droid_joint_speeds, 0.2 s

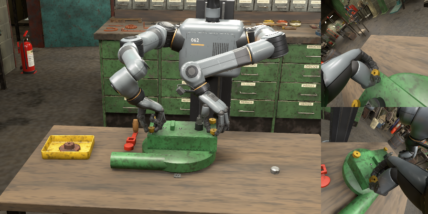R joints 82 37 -66 45 123 -99 -98, 644 -156 140, 1 0 -100, -57 82 0, 16, tips 17 31 122, 25 65 124, 6 62 124, -14 42 56. L joints 94 33 -91 88 78 -104 143, 616 66 141, 0 0 -100, -31 -95 0, 17, tips 17 -30 123, 25 -63 125, 6 -63 125, -14 -43 56. Torso joints 579. Base. Camera 1935 141 763, -91 -18 -38, -20 98 0

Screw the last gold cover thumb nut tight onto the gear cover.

[-0.03, 0.05, 0.00, 0.08, 0.01, 0.07, 0.09, 0.98, 0.000, 0.000, 0.000, 0.000, 0.000, 0.000, 0.000, 0.000, 0.000, 0.000, 0.000, 0.000, -0.01, 0.04, -0.02, 0.09, -0.06, 0.05, -0.07, 0.99, 0.000, 0.000, 0.000, 0.000, 0.000, 0.000, 0.000, 0.000, 0.000, 0.000, 0.000, 0.000, 0.000, 0.000, 0.000, 0.00]
